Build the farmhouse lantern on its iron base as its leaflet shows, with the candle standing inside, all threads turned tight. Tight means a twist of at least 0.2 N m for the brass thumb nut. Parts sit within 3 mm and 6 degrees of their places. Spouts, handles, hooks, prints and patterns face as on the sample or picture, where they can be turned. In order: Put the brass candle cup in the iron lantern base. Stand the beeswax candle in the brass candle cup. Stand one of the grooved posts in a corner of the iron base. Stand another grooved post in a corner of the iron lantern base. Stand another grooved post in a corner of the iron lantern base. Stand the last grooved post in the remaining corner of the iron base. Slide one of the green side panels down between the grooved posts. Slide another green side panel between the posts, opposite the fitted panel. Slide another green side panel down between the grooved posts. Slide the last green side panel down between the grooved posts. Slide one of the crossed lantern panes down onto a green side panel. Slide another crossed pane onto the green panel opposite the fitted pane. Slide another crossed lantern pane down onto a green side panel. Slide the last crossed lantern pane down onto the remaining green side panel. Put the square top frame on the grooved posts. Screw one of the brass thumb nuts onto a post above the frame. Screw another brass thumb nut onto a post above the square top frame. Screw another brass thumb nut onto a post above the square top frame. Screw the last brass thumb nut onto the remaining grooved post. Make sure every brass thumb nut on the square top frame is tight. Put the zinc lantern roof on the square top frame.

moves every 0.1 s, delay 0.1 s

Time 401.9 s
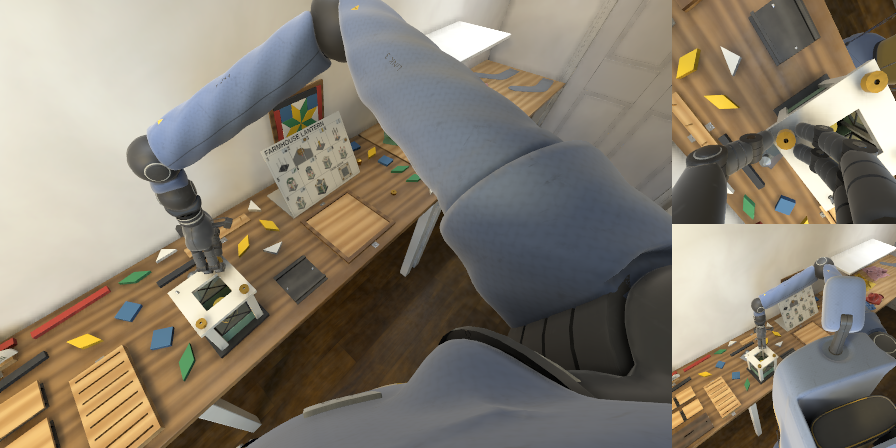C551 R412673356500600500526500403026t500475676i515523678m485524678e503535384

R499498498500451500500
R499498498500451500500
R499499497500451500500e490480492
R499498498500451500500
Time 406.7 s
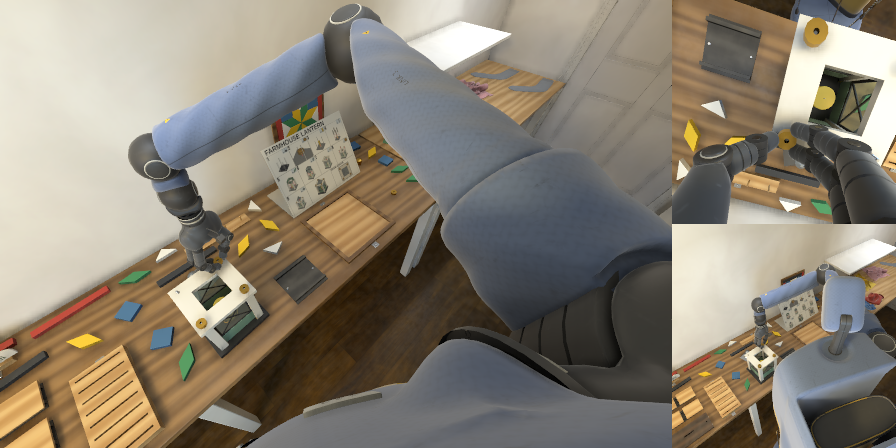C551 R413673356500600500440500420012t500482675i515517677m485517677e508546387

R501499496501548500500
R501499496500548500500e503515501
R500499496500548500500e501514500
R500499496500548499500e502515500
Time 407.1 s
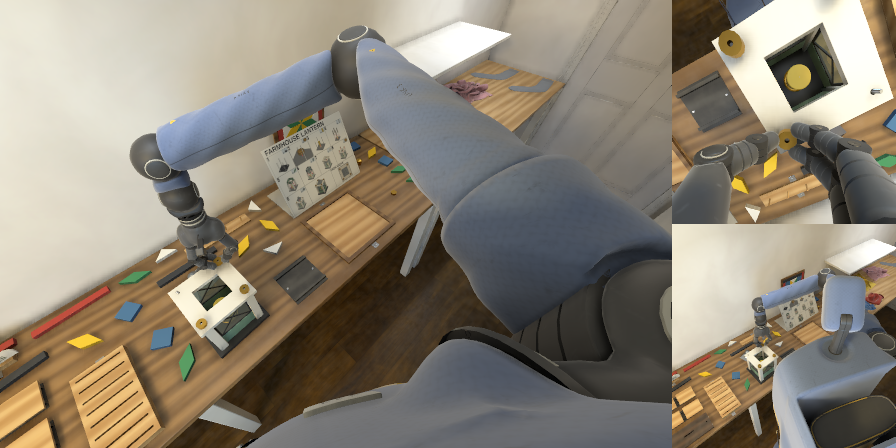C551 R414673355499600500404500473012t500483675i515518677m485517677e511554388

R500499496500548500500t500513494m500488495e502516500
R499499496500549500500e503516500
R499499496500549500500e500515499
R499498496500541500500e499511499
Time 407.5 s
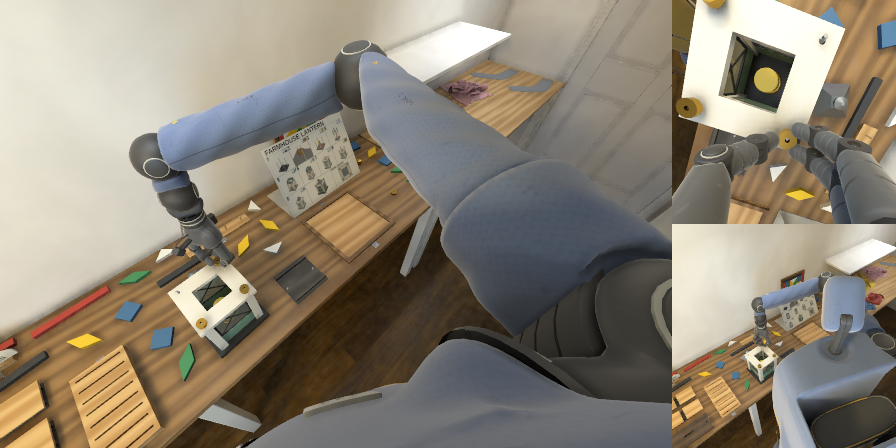C551 R413673355500600500416500554013t500483675i515518677m485517677e512560388

R499499497500521500500e499508499
R500499498500506500500
hold
hold
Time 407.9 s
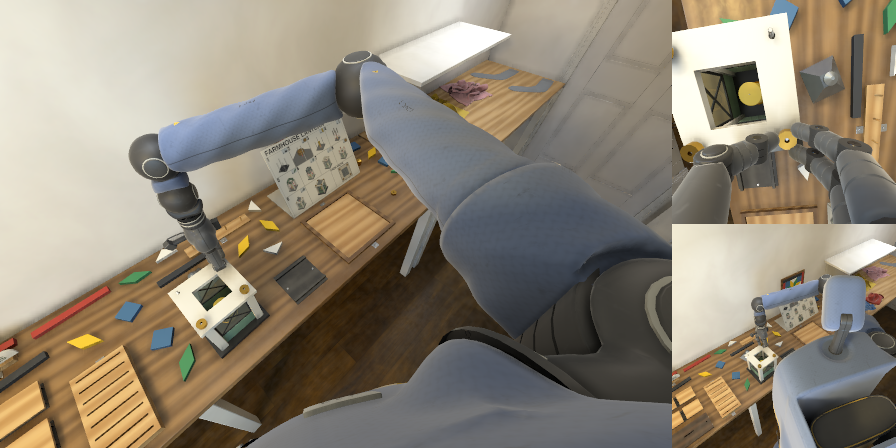C551 R413673354500600500442500581013t500483675i515518677m485517677e513564387

R499498498500497499500t500509496i500492497m500492497e498493500
R499498499500494499500t500501500i500499500m500499500e496487500
R499498499500483500500t500499500i500501500m500501500
R499498499500471500500t500498500i500503500m500503500
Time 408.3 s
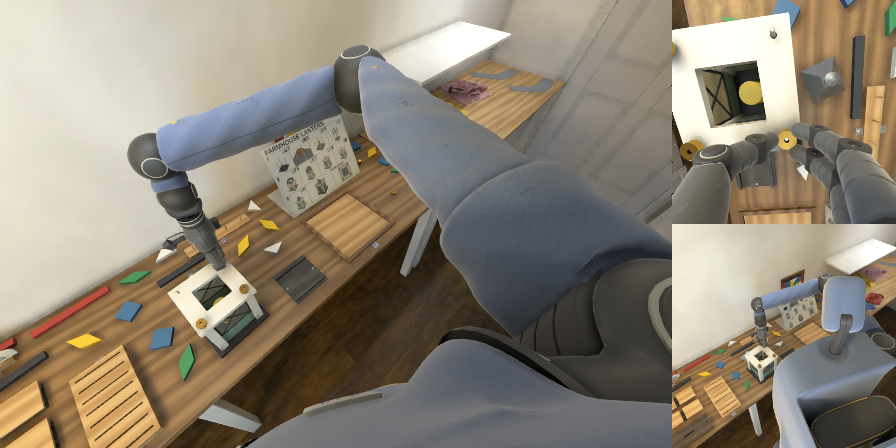C551 R413673354500600500439500579014t500482676i515518677m485517677e511560388

R499498500500462500500t500497500i500503500m500504500e497488499
R499499500500456500500i500503500
R499499499500453500500i500502500
R500501498500453500500t500499499e497487499
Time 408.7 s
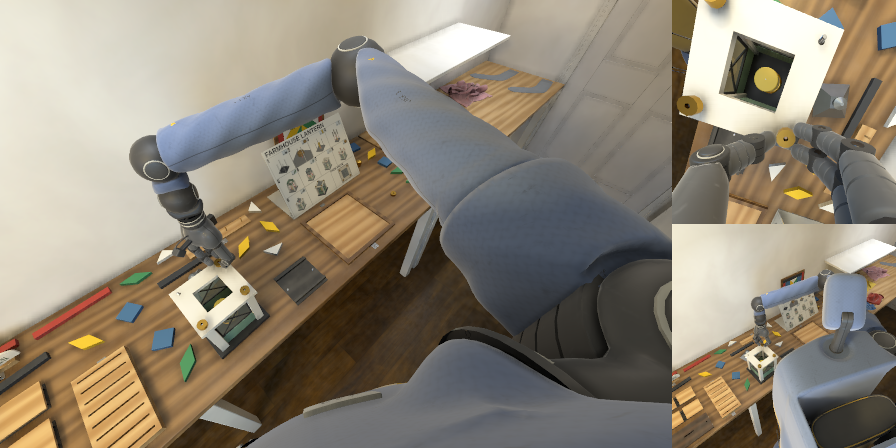C551 R413674355500600500410500544020t500478676i515521678m485520678e510557387

R500497500500453500500t500499500m500501500
R499498500500453500500t500498500i500501500m500502500
R500500499500453500500t500498501e495487498
R499498500500452500500t500498501
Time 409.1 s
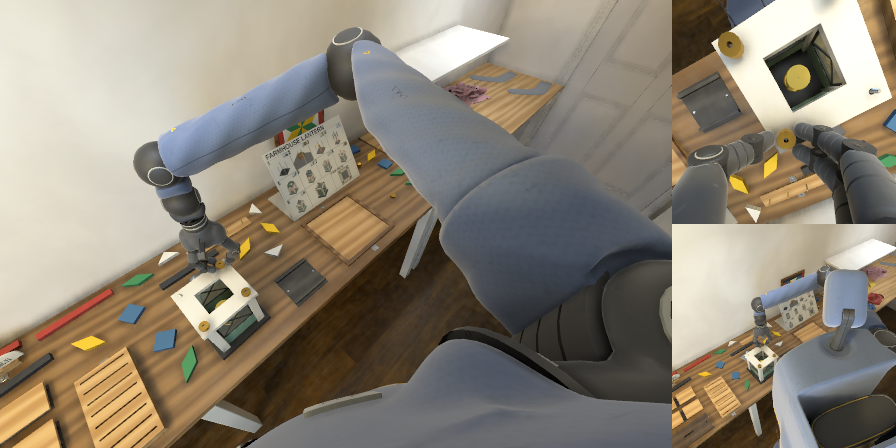C551 R413677355500600500406500465023t500477676i515523678m485522678e508553387

R499498500500451500500
R499500499500451500500e494484496
R498498499500451500500
R499498498500451500500
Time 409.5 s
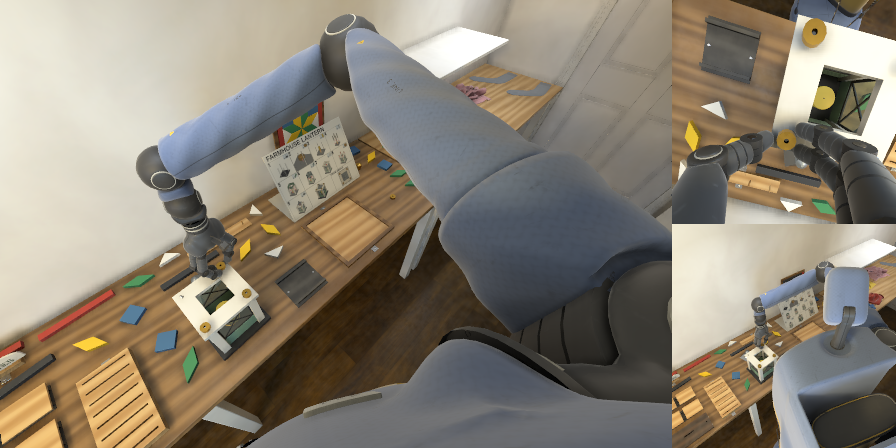C551 R413679356500600500454500411026t500475677i515523678m485523678e506546386

R498497499500451500500e493481494
R499499499500451500500
R499498499500451500500
R498497499500451500500e490481492
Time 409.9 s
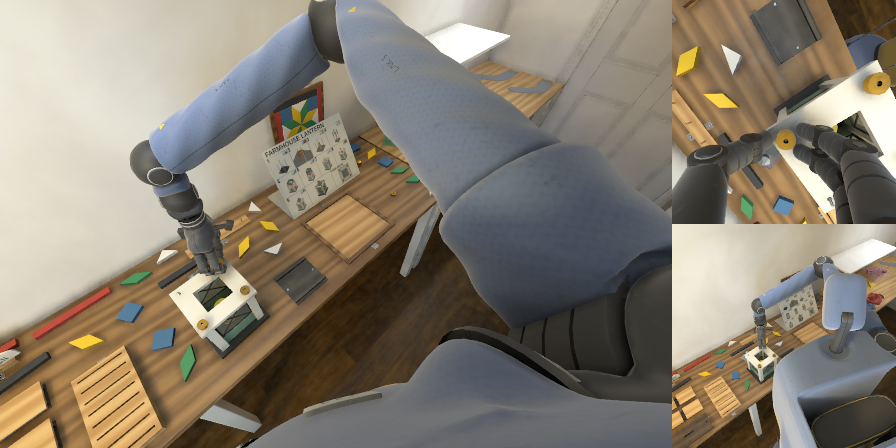C551 R413675356500600500527500404026t500475677i515523678m485523678e502534384

R499500497500451499500
R499498497500451499500
R498497498500451500500e490480492
R499499498500451500500
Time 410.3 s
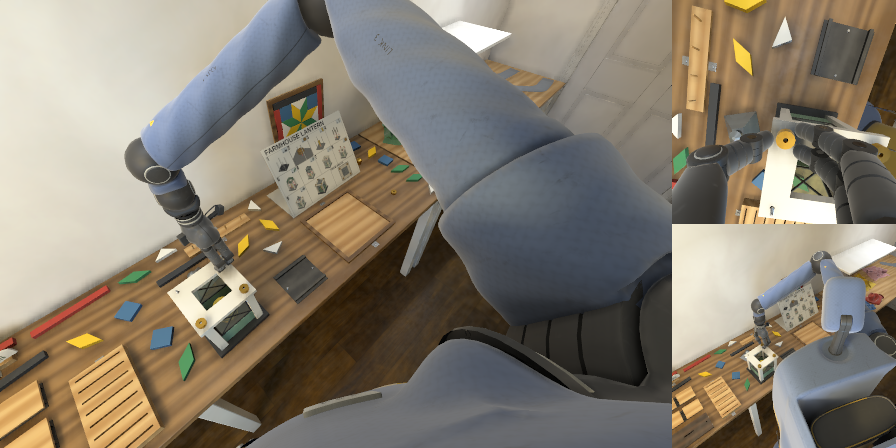C551 R412672355500600500586500449026t500475677i515523678m485523678e498524380

R500499498500450500500
R500499498500449500500e488481489
R500498499500448500500
R500498498499448500500
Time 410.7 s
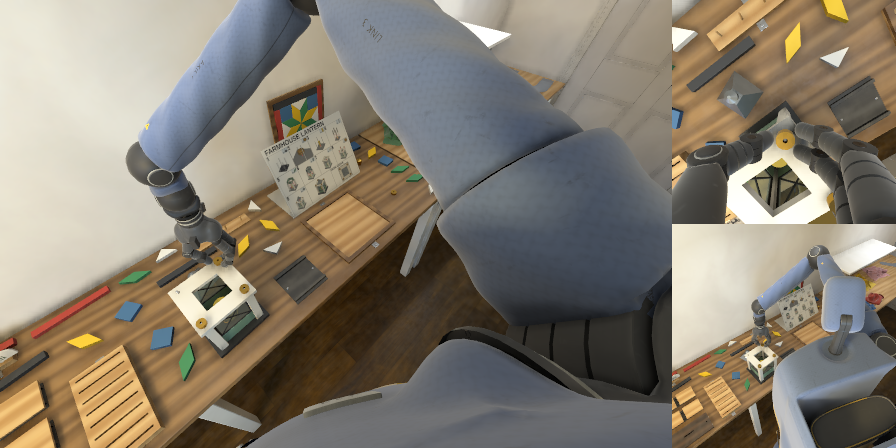C551 R412673355500600500599500513026t500475677i515523678m485523678e492515375

R500499497499449500500e486482487
R500499498500449500500
R500499498500449500500
R501499498500448500500
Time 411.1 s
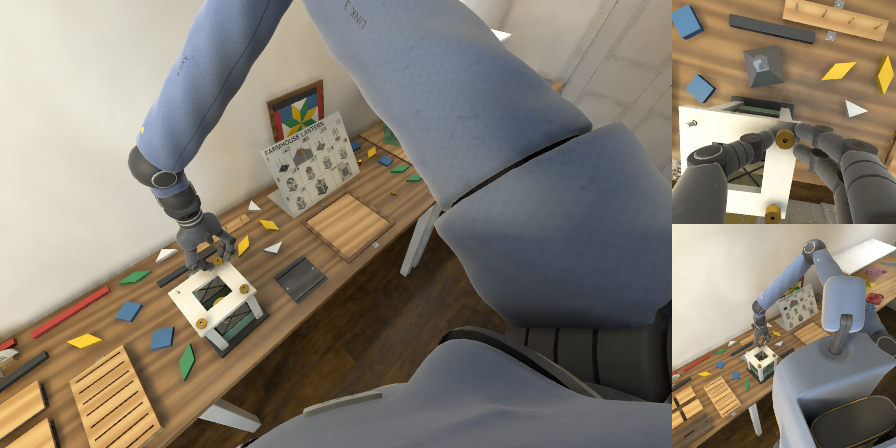C551 R412673355500600500561500579026t500475677i515523678m485523678e486506369

R501498499500448500500e483483482
R501498499500449500500
R500498499500459500500
R500499499500479500500
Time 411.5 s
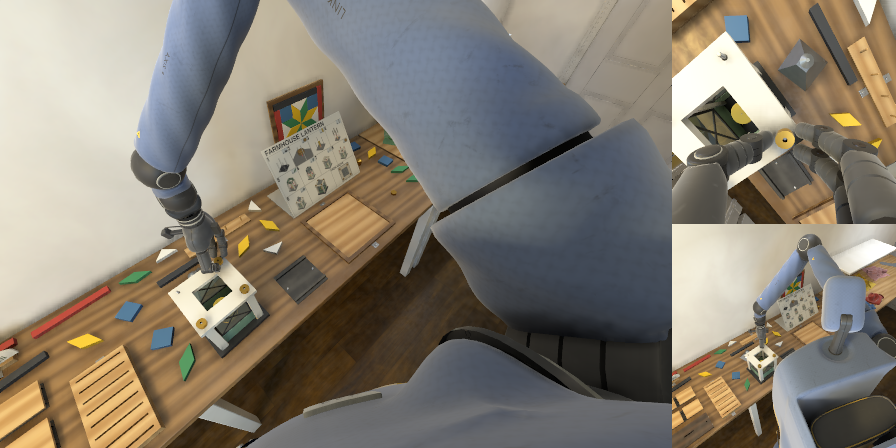C551 R413673355500600500477500597026t500475677i515523678m485523678e479498361

hold
hold
hold
R500500498t500505500i500496501m500496501e502506504
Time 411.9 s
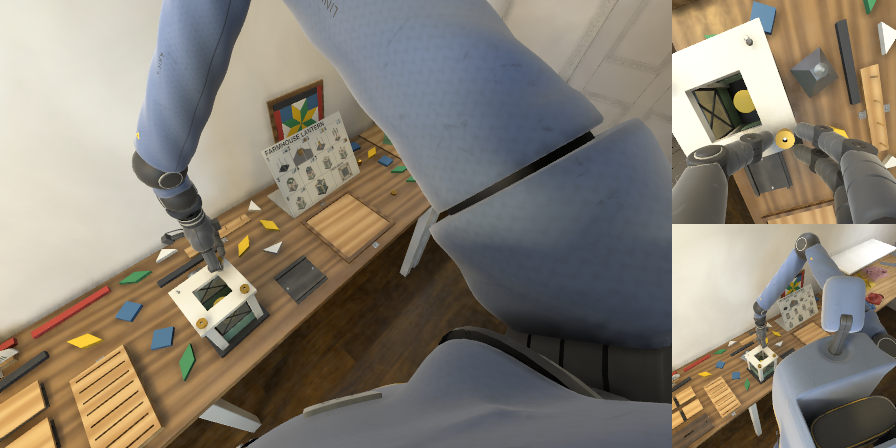C551 R413673355500600500459500591026t500475677i515523678m485523678e478496359

R500501497500501500500e505510508
R500501497500503500500t500505500i500495500m500495500e506512510
R499500498500506500500t500500499i500494500m500494500e508512511
R499500498501516500500t500501500i500498500m500499500e515521519
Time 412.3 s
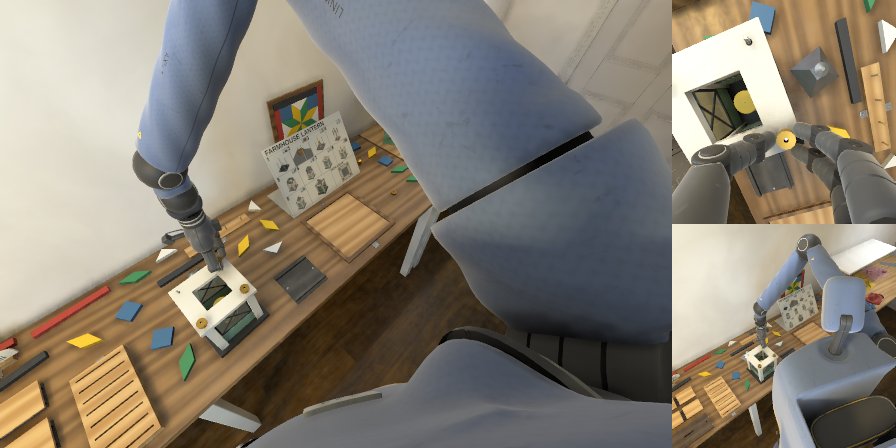C551 R413673355500600500460500592019t500479677i515520679m485520678e480498362

R499500498500528500500t500512496i500492497m500492497e521529525
R500500498500540500500t500523490i500484492m500483492
R499500499500547500500t500529485i500478489m500477489
R498499499500550499500m500480491
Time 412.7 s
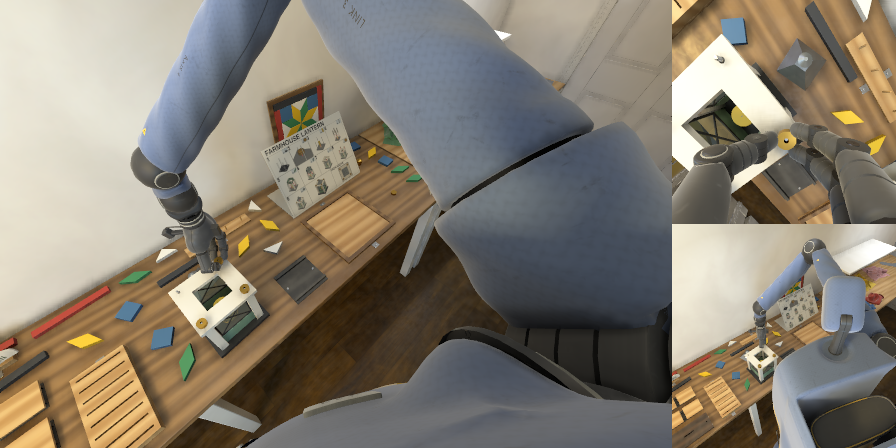C551 R413673354499600500500500600012t500482676i515517677m485516677e487507370

R499499499500551499500i500479491m500480492
R499499499501551500500
R499499500501551500500
R500499500500551500500e510523510
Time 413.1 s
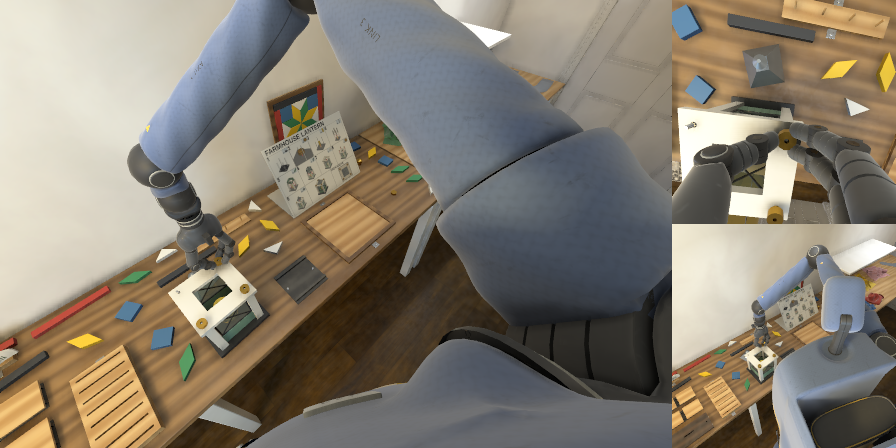C551 R412674354500600500569500572011t500483675i515516677m485516677e494517377

R500499500500550500500
R500499499501537500500
R500499499501517500500
hold
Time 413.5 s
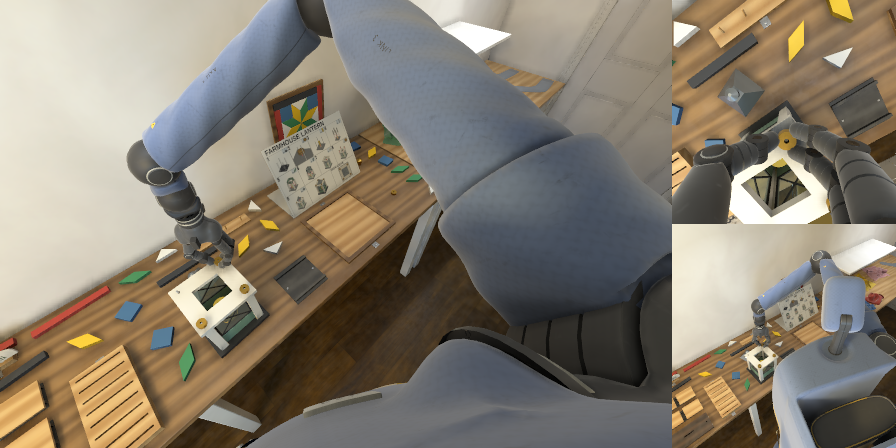C551 R412673355500600500599500511011t500483675i515516677m485516677e498525380

hold
R500499499500508500500
R500499499500517500500
R500499499500525500500
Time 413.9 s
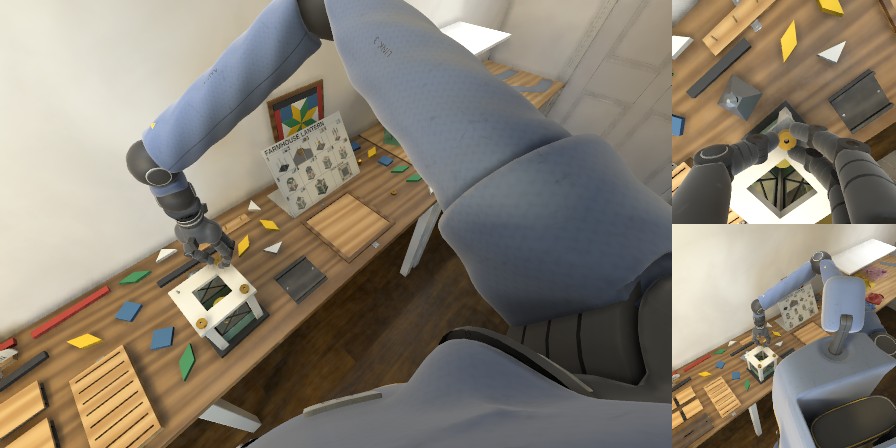C551 R412673355500600500600500502011t500483675i515516677m485516677e499526381

R500499499500531500500e505511504
R501499499500533500500
R501499499501534499500
R501499499501534500500
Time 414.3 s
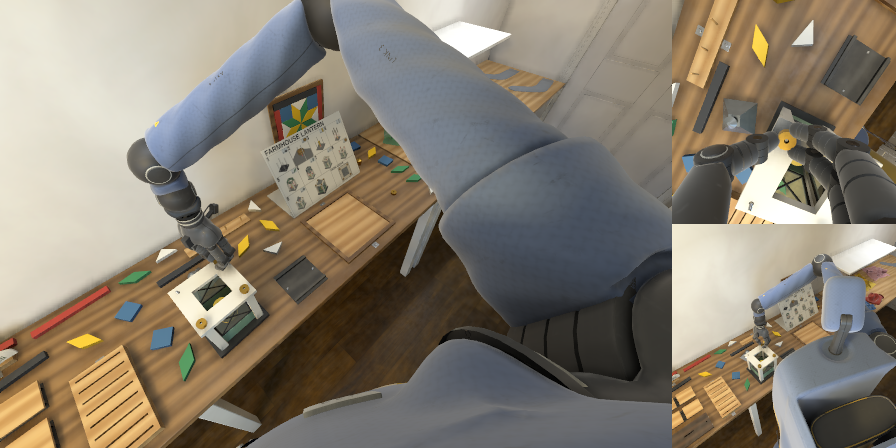C551 R412673355500600500594500465011t500483675i515516677m485516677e501531383

R501499499500533500500
R501499499500528500500
R500499498501523500500
R500499498501520500500e501507501
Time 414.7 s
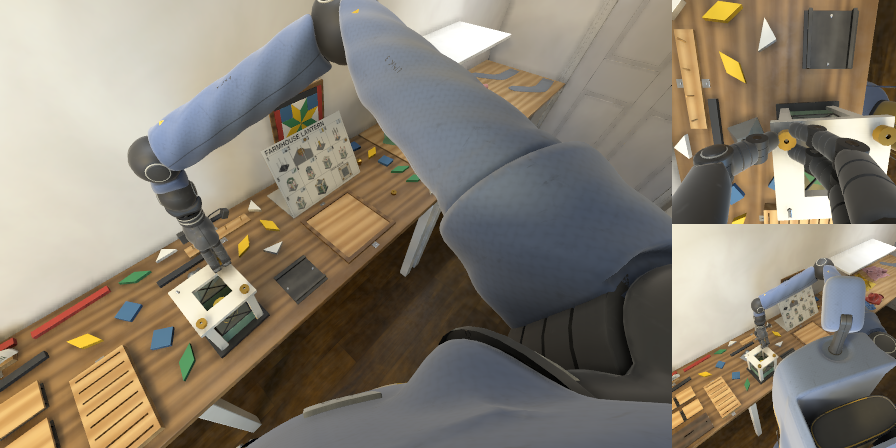C551 R412673356500600500563500422010t500483675i515515677m485516677e504537385

R500499498500519500500
R500499498500515500500
R499499498500495500500
R499499498
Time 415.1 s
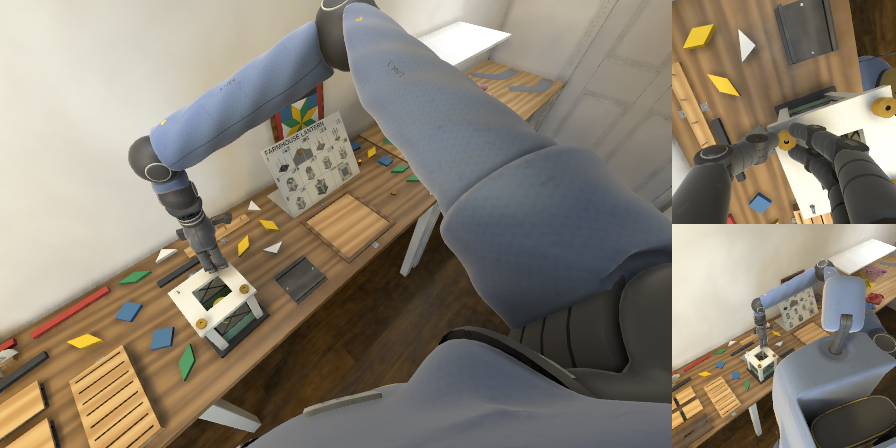C551 R412673356500600500541500409010t500483675i515515677m485516677e505540385

hold
hold
hold
R500499499501504500500
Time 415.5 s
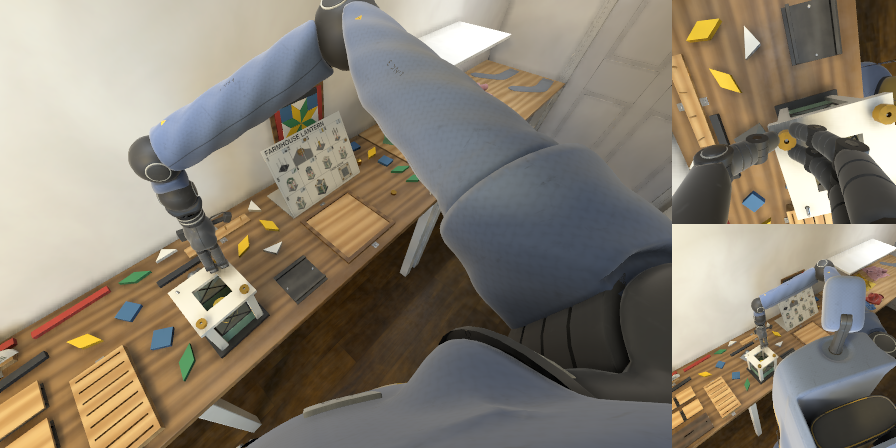C551 R412673356500600500548500412010t500483675i515515677m485516677e505539385

R500499499501508500500
R500499499500509500500
R500499499500510500500
R500499499501510500500
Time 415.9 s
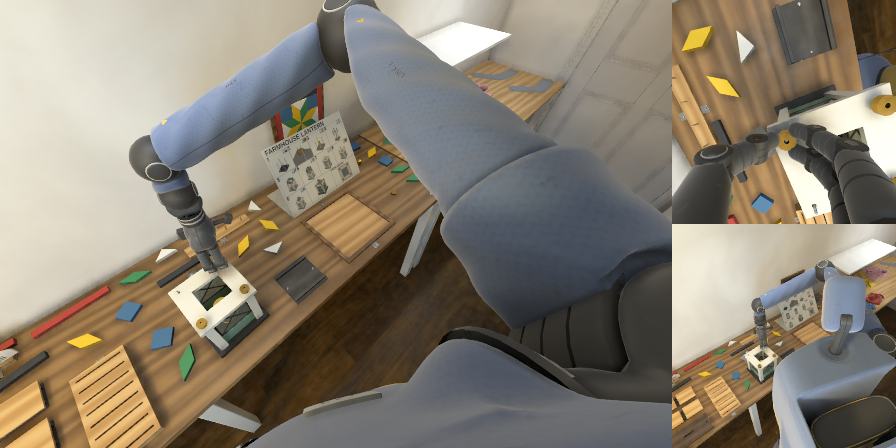C551 R412673356499600499538500407010t500483675i515515677m485517677e506540386

R500499498501510500500i500481492m500478490
R499499498501508500500
R499499498500505500500
R500499499500498500500
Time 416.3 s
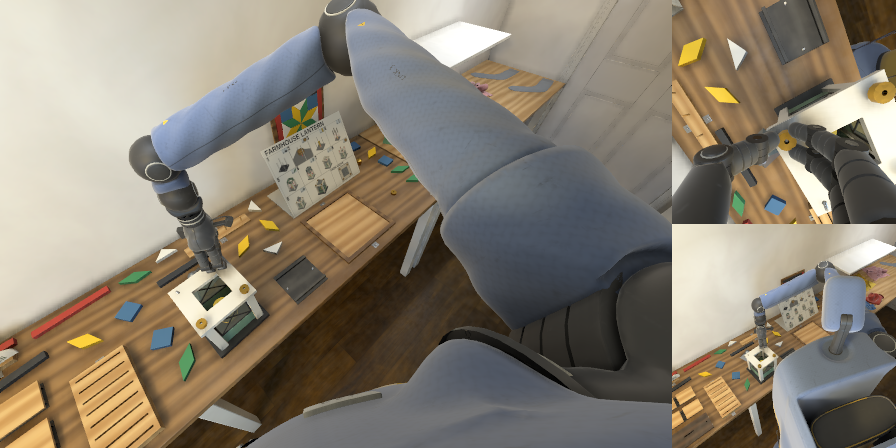C551 R412673356499600500526500404011t500483675i515515677m485517677e506542386

hold
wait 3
Rt500514494i500490496m500488496
Rt500499500i500499500m500499500
Rt500499500i500501500m500501500
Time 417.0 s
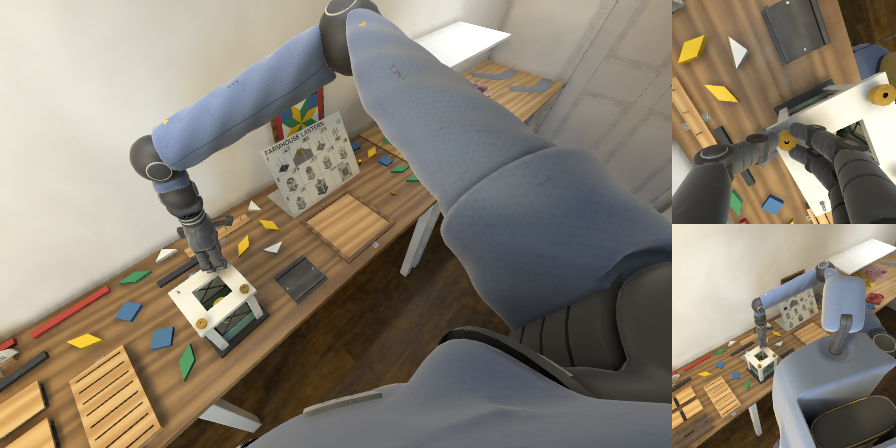C551 R412673356499600500529500404011t500483675i515515677m485517677e506542386

Rt500498500i500503500m500502500
Rt500497500i500504500m500503500
R499499498t500494500i500507500m500505500
Ri500508500m500506500
Rm500506500
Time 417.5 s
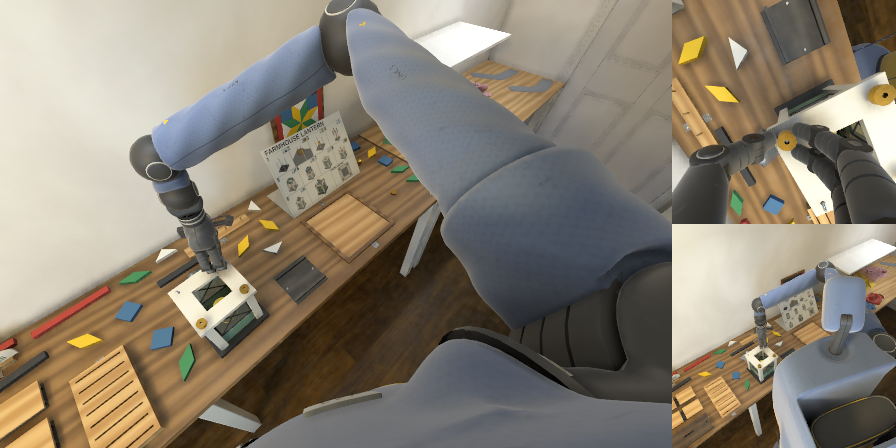C551 R412673356499600500529500404020t500478676i515520677m485521678e506542386

Rt500498501i500503501m500505501
Rm500502501
R500493499
R501482500
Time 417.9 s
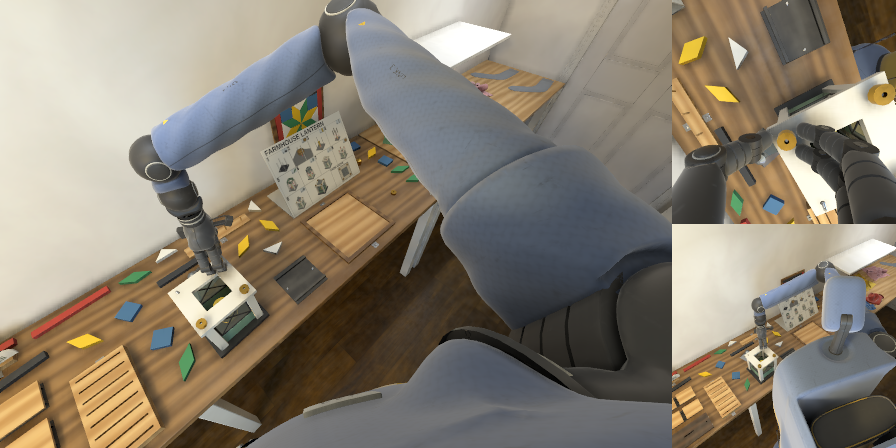C551 R412673356499600500529500404030t500474676i515525678m485526678e506542386

R510477507500502500500m500499500
R526480520500506500500m500498500
R539487531500508500500e545491511
R545495536500509500500e548495510
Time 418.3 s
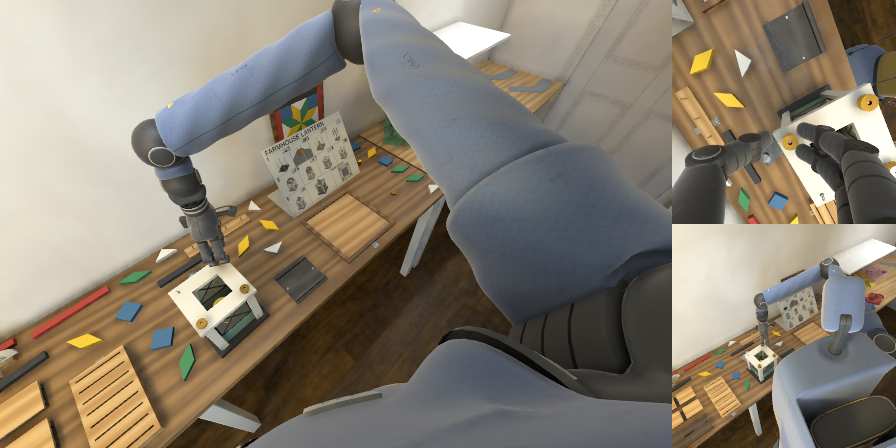C551 R418666361499600500525501403030t500473677i515526678m485526678e515537388

R546502537500510499500e548501509
R545506537500510499500e549506508
R544509536500510499500e547507506
R545511536500510500500e545508503
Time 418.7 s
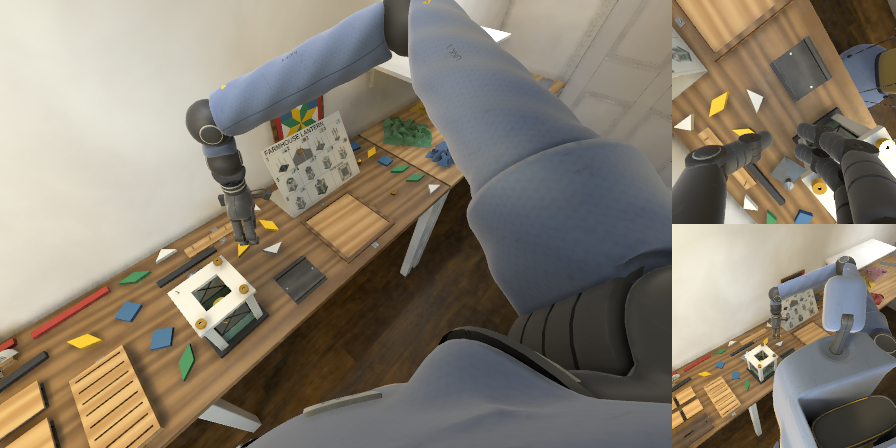C551 R437666377499600500510500401029t500473677i515526678m485525678e536536392

R545512536500510500500e546508502
R546512536500510500500
R545511536501510499500
R545513535501510499500
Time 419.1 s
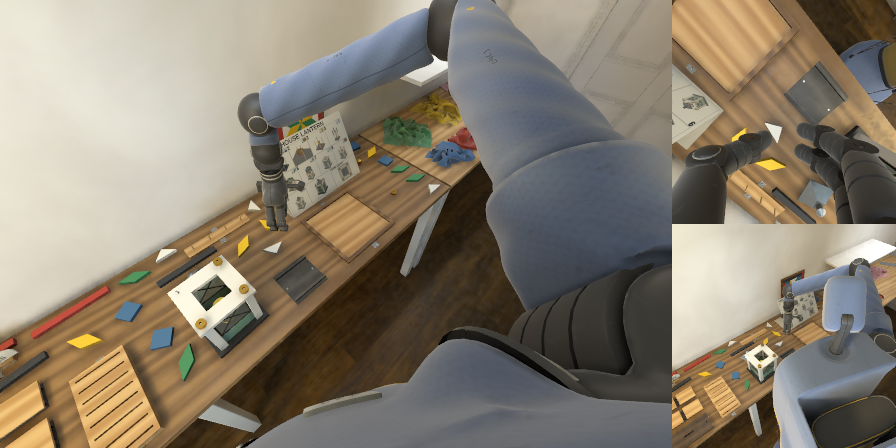C551 R458672394499600499495499400029t500473677i515526678m485525678e556539393

R544512536501510500500e536507497
R545512537500510500500
R545511536500510500500
R545513535501510500500
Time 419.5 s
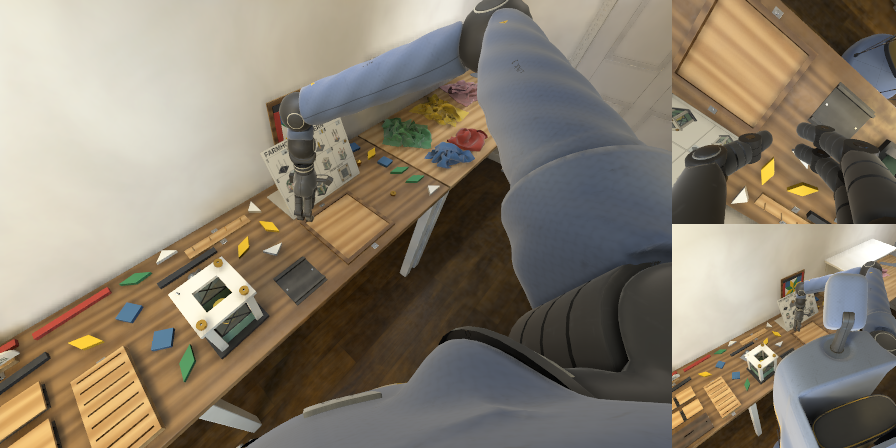C551 R477679411499600499479499402029t500473677i515526678m485525678e572544391

R544511536501510499500e526508494
R545511536501510499500e521506495
R545511536501510500500
R544511536501510500500
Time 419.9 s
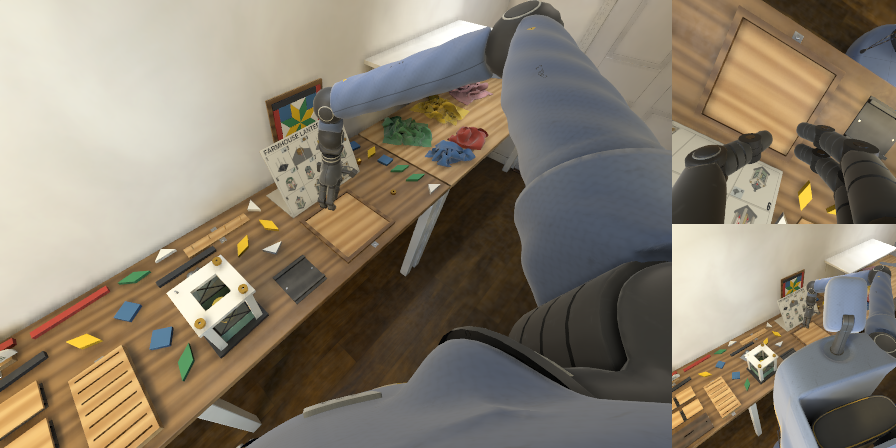C551 R497684427500600499465499406029t500473677i515526678m485525678e585546389

R545513536501510499500
R545511536501510500500e513509496
R545511536501510500500
R545511536501509499500
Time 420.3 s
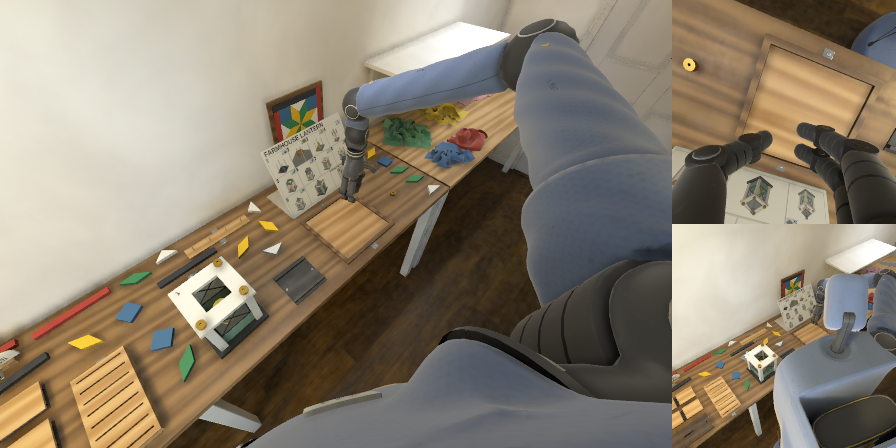C551 R517691444499600499451499413029t500473677i515526678m485525678e593551386

R545512536501509499500
R545512536501510500500
R545512536501510500500
R545512535501510499500e490517503
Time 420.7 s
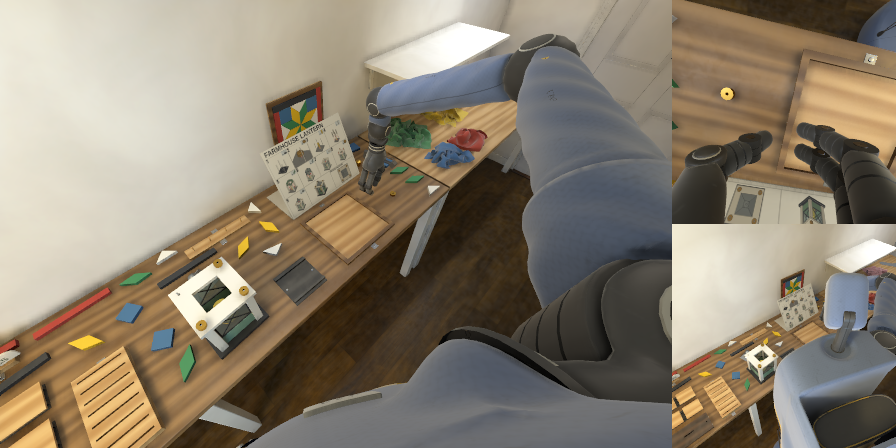C551 R537698461499600499438499421029t500473677i515526678m485525678e596557385

R541512534501510499500e483519505
R537514530501509499500e480524505
R526515522502506499500e480523504
R513519510
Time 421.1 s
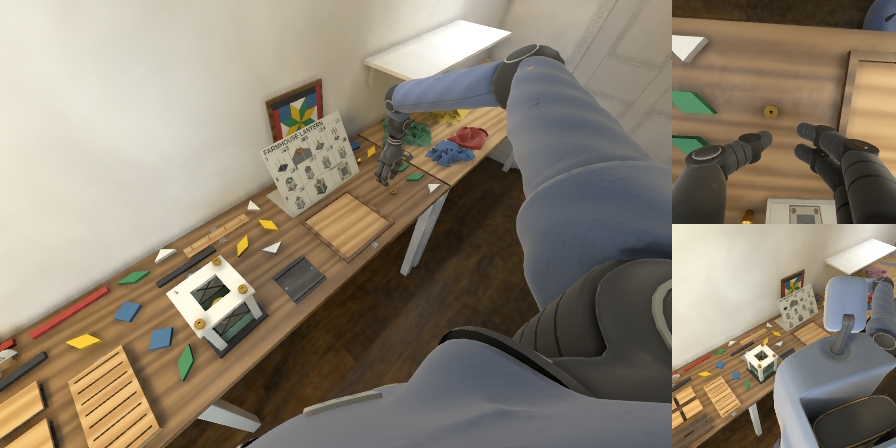C551 R556702477500600499427499431029t500473677i515526678m485525678e591562386

R503515501501501500500
R499506498
hold
hold
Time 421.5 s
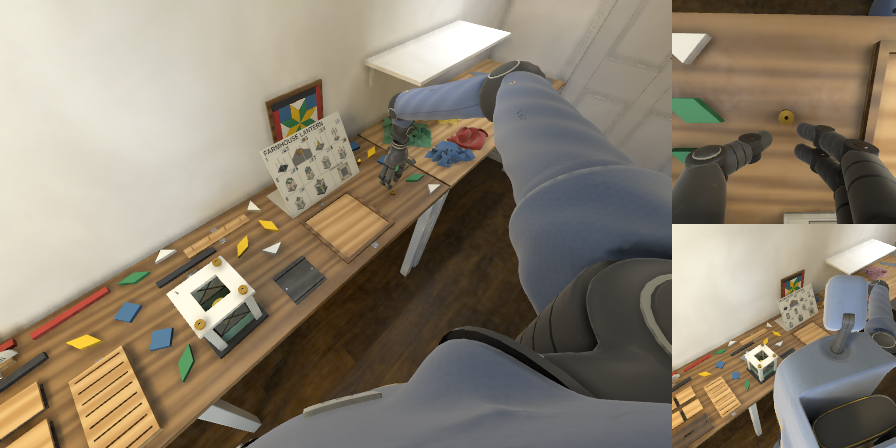C551 R560709480500600499426499433029t500473677i515526678m485525678e588567387

hold
hold
hold
hold
R504502493
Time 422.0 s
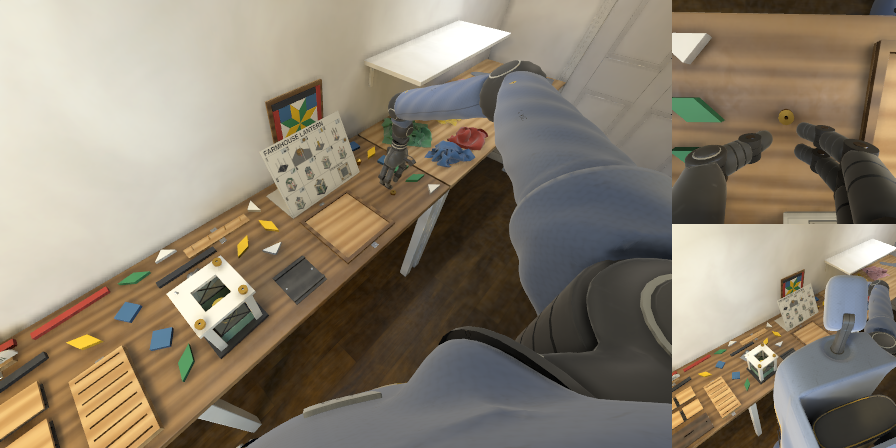C551 R559709480500600500426500433029t500473677i515526678m485525678e588567387

R508507488
R508514489500499500500
R505519493
R502518496
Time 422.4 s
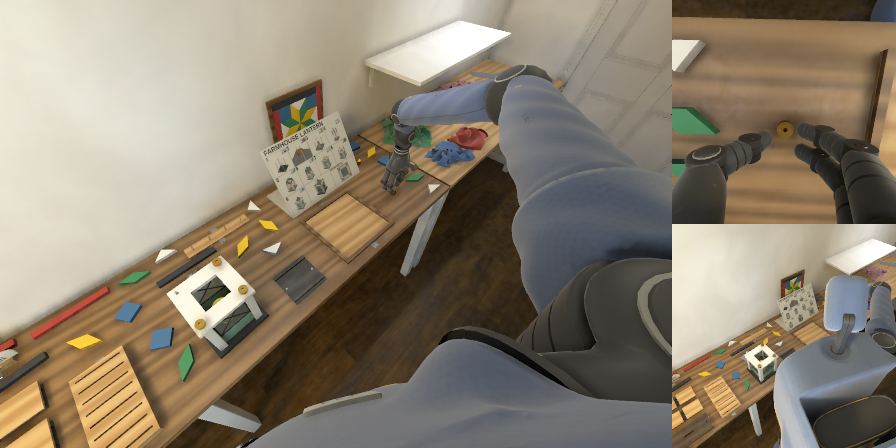C551 R562714477500600500426500432029t500473677i515526678m485525678e591569386

R500512497
R499505498
hold
hold
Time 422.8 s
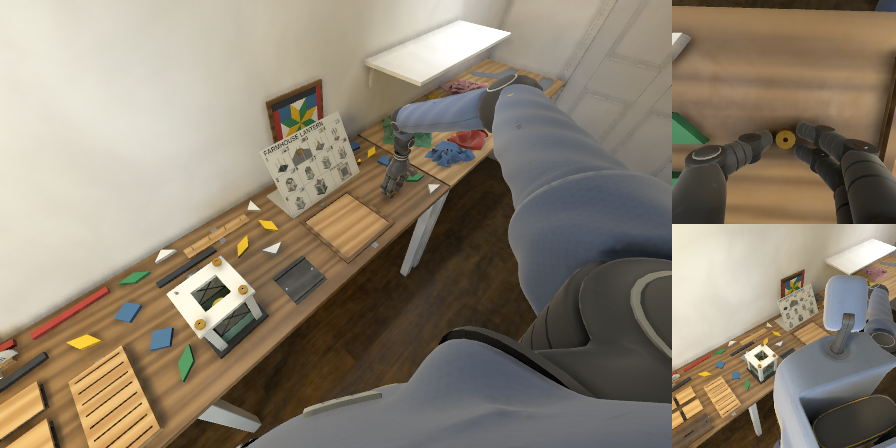C551 R562720476500600500426500432029t500473677i515525678m485525678e590573385

hold
Rt500504500i500495500m500495500
Rt500505500i500494500m500494500
Rt500505500i500494500m500494500
